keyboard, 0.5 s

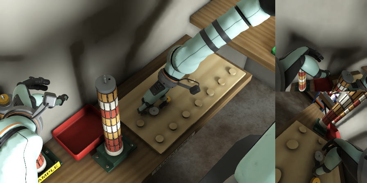R 33 932 650, 0 100 0, -90 0 -43, 25, tips 13 13 91, 13 66 91, 6 36 62. L -175 568 447, 51 58 64, 78 1 -63, 40, tips 13 -13 104, 18 -65 105, 4 -66 105. Base. Camera 949, -1 79 62, 100 2 0

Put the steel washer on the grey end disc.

R> d1 f1 x16 thumb 1 12 0 index 1 -12 0
